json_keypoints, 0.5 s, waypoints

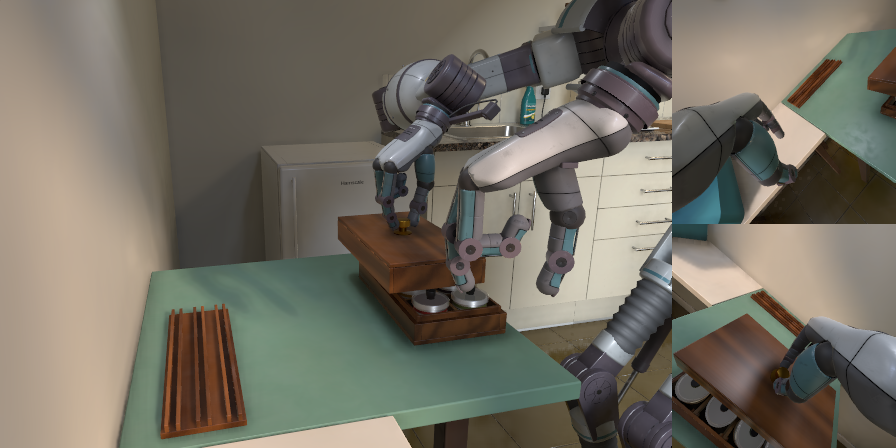R 603 -8 942, 1 0 -100, 98 22 1, 9, tips 22 37 153, 24 77 154, 9 56 78. L 662 420 1003, 0 0 -100, -94 34 0, 36, tips 21 -19 153, 21 -97 155, 9 -55 92. Base. Camera 940 857 1196, -23 -93 -28, -97 25 -1
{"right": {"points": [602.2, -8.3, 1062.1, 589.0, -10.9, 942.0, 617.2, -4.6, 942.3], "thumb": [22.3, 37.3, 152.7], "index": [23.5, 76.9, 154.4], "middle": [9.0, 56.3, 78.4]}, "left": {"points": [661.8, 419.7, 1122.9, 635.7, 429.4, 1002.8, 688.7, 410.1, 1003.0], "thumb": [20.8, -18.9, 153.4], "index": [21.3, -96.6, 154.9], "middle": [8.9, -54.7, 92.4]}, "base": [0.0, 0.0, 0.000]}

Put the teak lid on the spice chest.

{"right": {"points": [594.4, -2.3, 1059.7, 584.9, -4.8, 939.7, 604.4, -0.5, 939.7], "thumb": [25.5, 59.4, 145.6], "index": [27.5, 56.0, 146.6], "middle": [9.1, 55.3, 79.2]}, "left": {"points": [661.1, 419.9, 1123.2, 635.3, 429.4, 1003.1, 687.9, 410.2, 1003.3], "thumb": [20.9, -18.9, 153.4], "index": [21.2, -96.6, 154.4], "middle": [8.9, -54.7, 92.5]}, "base": [0.8, 0.0, -0.001]}
